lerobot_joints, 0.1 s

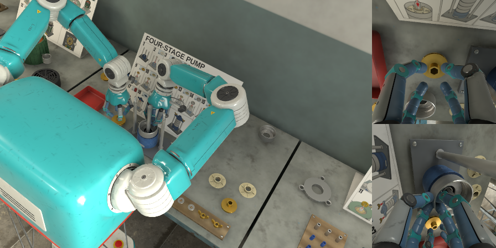R joints 103 32 -93 90 121 -77 -65, 394 -37 86, -29 2 -96, -69 69 23, 7, tips 0 -10 123, 9 0 124, 0 10 123, -10 0 124. L joints 109 43 -106 118 -81 59 51, 368 108 48, 0 0 -100, 78 -63 0, 33, tips 0 23 123, 23 0 123, 0 -23 123, -23 0 123. Torso joints 366. Base. Camera -299 -506 1004, 61 30 -74, 56 -82 13
{"right_j1.pos": 103.2, "right_j2.pos": 31.7, "right_j3.pos": -93.1, "right_j4.pos": 90.1, "right_j5.pos": 121.2, "right_j6.pos": -76.6, "right_j7.pos": -65.3, "right_grip.pos": 5, "right_thumb_x.pos": 0.0, "right_thumb_y.pos": -10.2, "right_thumb_z.pos": 123.5, "right_index_x.pos": 8.9, "right_index_y.pos": 0.0, "right_index_z.pos": 124.0, "right_middle_x.pos": 0.0, "right_middle_y.pos": 9.9, "right_middle_z.pos": 123.5, "right_ring_x.pos": -10.3, "right_ring_y.pos": 0.0, "right_ring_z.pos": 123.5, "left_j1.pos": 109.0, "left_j2.pos": 43.3, "left_j3.pos": -105.9, "left_j4.pos": 118.2, "left_j5.pos": -81.3, "left_j6.pos": 58.7, "left_j7.pos": 51.1, "left_grip.pos": 26, "left_thumb_x.pos": 0.0, "left_thumb_y.pos": 23.4, "left_thumb_z.pos": 123.1, "left_index_x.pos": 23.2, "left_index_y.pos": 0.0, "left_index_z.pos": 123.3, "left_middle_x.pos": 0.0, "left_middle_y.pos": -23.2, "left_middle_z.pos": 123.1, "left_ring_x.pos": -23.2, "left_ring_y.pos": 0.0, "left_ring_z.pos": 123.1, "t1.pos": 366.1, "forward.pos": 0.0, "left.pos": 0.0, "turn_left.pos": 0.0}

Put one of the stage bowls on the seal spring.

{"right_j1.pos": 103.1, "right_j2.pos": 31.5, "right_j3.pos": -93.1, "right_j4.pos": 89.9, "right_j5.pos": 121.2, "right_j6.pos": -76.7, "right_j7.pos": -65.3, "right_grip.pos": 10, "right_thumb_x.pos": 0.0, "right_thumb_y.pos": -13.8, "right_thumb_z.pos": 123.5, "right_index_x.pos": 12.4, "right_index_y.pos": 0.0, "right_index_z.pos": 123.9, "right_middle_x.pos": 0.0, "right_middle_y.pos": 13.5, "right_middle_z.pos": 123.5, "right_ring_x.pos": -13.8, "right_ring_y.pos": 0.0, "right_ring_z.pos": 123.5, "left_j1.pos": 107.4, "left_j2.pos": 42.2, "left_j3.pos": -106.9, "left_j4.pos": 117.5, "left_j5.pos": -83.5, "left_j6.pos": 57.5, "left_j7.pos": 52.4, "left_grip.pos": 19, "left_thumb_x.pos": 0.0, "left_thumb_y.pos": 16.9, "left_thumb_z.pos": 123.1, "left_index_x.pos": 16.2, "left_index_y.pos": 0.0, "left_index_z.pos": 123.3, "left_middle_x.pos": 0.0, "left_middle_y.pos": -16.7, "left_middle_z.pos": 123.1, "left_ring_x.pos": -16.7, "left_ring_y.pos": 0.0, "left_ring_z.pos": 123.1, "t1.pos": 366.1, "forward.pos": 0.0, "left.pos": 0.0, "turn_left.pos": 0.0}
